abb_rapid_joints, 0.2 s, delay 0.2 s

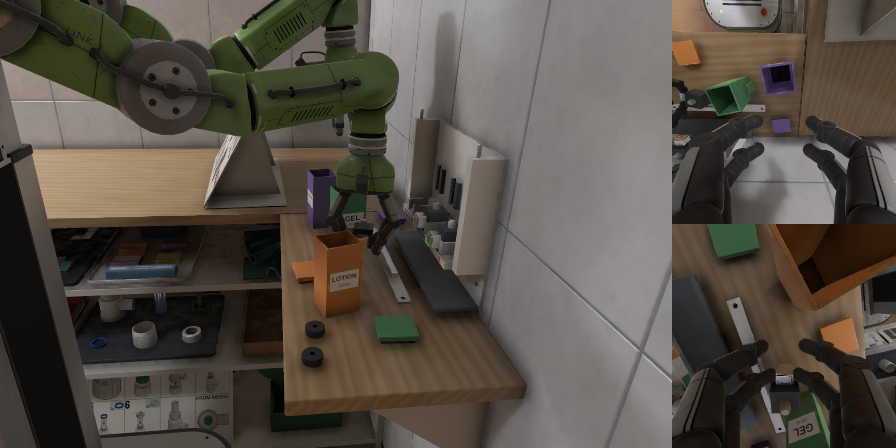R joints -28 0 49 45 138 118 1, 482 4 69, -1 -5 -100, -97 23 0, 33, tips 18 -24 147, 18 24 147, -18 17 145, -18 -16 145. L joints 8 -11 54 81 75 -164 -24, 487 254 214, 11 0 -99, 1 100 0, 46, tips 18 31 147, 18 -31 147, -18 -31 147, -18 31 147. Torso joints 801. Base. Camera 344 -684 404, 12 91 -40, 99 -12 2
T_ROB_R: MoveAbsJ [-27.8,-0.2,48.8,45.5,138.1,118.1,1.2], vmax, fine, tool0;
T_ROB_R: g_MoveTo 32.6;
T_ROB_R: Set_thumb [18.4,-24.3,146.8];
T_ROB_R: Set_index [18.4,24.3,146.7];
T_ROB_R: Set_middle [-18.4,16.8,144.6];
T_ROB_R: Set_ring [-18.4,-16.4,144.7];
T_ROB_L: MoveAbsJ [8.4,-10.6,53.6,81.2,75.4,-164.1,-24.2], vmax, fine, tool0;
T_ROB_L: g_MoveTo 46.5;
T_ROB_L: Set_thumb [18.4,31.2,146.7];
T_ROB_L: Set_index [18.4,-31.2,146.6];
T_ROB_L: Set_middle [-18.4,-31.3,146.6];
T_ROB_L: Set_ring [-18.4,31.5,146.8];
Set_torso [801.3];
Set_base [0.0,0.0,0.0];

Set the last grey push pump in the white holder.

T_ROB_R: MoveAbsJ [-28.3,7.8,47.8,45.0,132.6,129.7,30.1], vmax, fine, tool0;
T_ROB_R: g_MoveTo 32.5;
T_ROB_R: Set_thumb [18.4,-24.2,146.8];
T_ROB_R: Set_index [18.4,25.0,146.7];
T_ROB_R: Set_middle [-18.4,4.3,139.8];
T_ROB_R: Set_ring [-18.4,-3.9,139.9];
T_ROB_L: g_MoveTo 46.6;
T_ROB_L: Set_thumb [18.4,31.5,146.8];
T_ROB_L: Set_index [18.4,-31.5,147.0];
T_ROB_L: Set_middle [-18.4,-31.5,147.0];
T_ROB_L: Set_ring [-18.4,31.4,147.0];
Set_base [0.0,-0.1,0.0];
